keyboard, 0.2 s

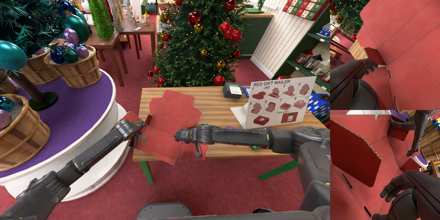R 94 618 314, 13 97 22, -93 5 37, 30, tips 12 18 104, 17 60 105, 3 61 105, -11 61 103, -23 63 92. L -141 619 349, -8 99 -7, -22 -9 -97, 81, tips 13 32 89, 18 -110 90, 3 -111 91, -11 -111 87, -26 -105 71. Base. Head -3 49. Camera 687, 0 75 66, 100 0 0

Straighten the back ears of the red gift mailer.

R> d9 f2 w19 k6 j3
